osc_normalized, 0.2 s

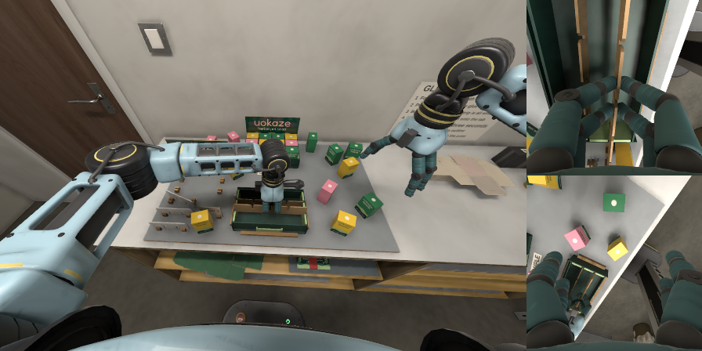R 434 -292 293, 0 0 -100, -87 -50 0, 112, tips 19 -66 131, 19 66 131, -19 66 131, -19 -66 131. L 427 -5 96, -4 1 -100, -100 -7 4, 0, tips 19 11 130, 19 -3 130, -19 -6 130, -19 8 131. Base. Head 3 50. Camera 131 3 612, 64 4 -77, 5 -100 0

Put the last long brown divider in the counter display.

[0.000, 0.000, 0.000, 0.000, 0.000, 0.000, -1.00, 0.000, 0.000, 0.000, 0.000, 0.000, 0.000, 0.000, 0.000, 0.000, 0.000, 0.000, 0.000, 0.000, 0.000, -0.081, 0.000, 0.000, 0.000, 1.00, 0.000, 0.000, 0.000, 0.000, 0.000, 0.000, 0.000, 0.000, 0.000, 0.000, 0.000, 0.000, 0.000, 0.000, 0.000, 0.000, 0.000]
